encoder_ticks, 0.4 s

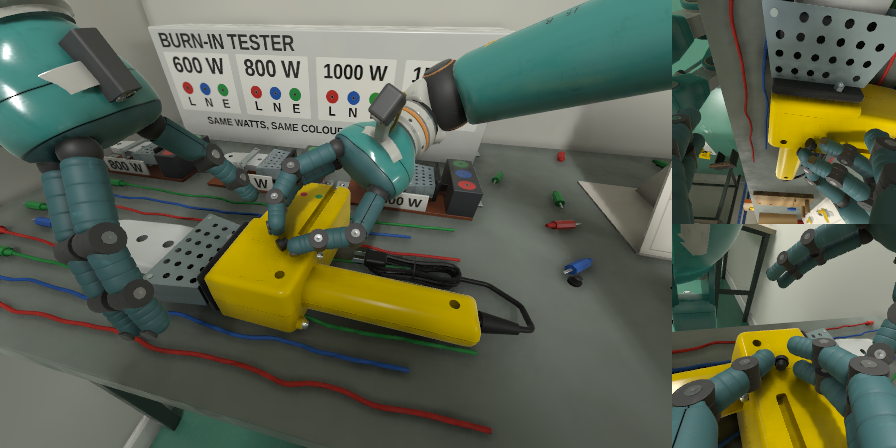R joints 82 15 -93 47 -19 84 130, 361 105 87, -74 57 -35, 43 81 40, 12, tips 0 -16 146, 12 11 145, -12 15 147. L joints 75 82 -82 133 -88 48 67, 318 162 103, 0 -42 -91, 100 4 -1, 126, tips 0 75 145, 12 -74 147, -12 -74 147. Torso joints 483. Base. Head 14 40. Camera 191 20 249, 75 18 -64, 23 -97 0
2985,2223,993,2583,1837,3009,3526,12,0,-16,146,12,11,145,-12,15,147,2907,2977,1114,3564,1043,2598,2805,126,0,75,145,12,-74,147,-12,-74,147,483,0,0,2048,2203,2502

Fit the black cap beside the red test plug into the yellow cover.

2987,2225,994,2588,1838,3008,3528,18,0,-18,146,12,17,147,-12,17,147,2905,2984,1115,3565,1048,2597,2796,126,0,74,146,12,-74,147,-12,-74,147,483,0,0,2048,2202,2502
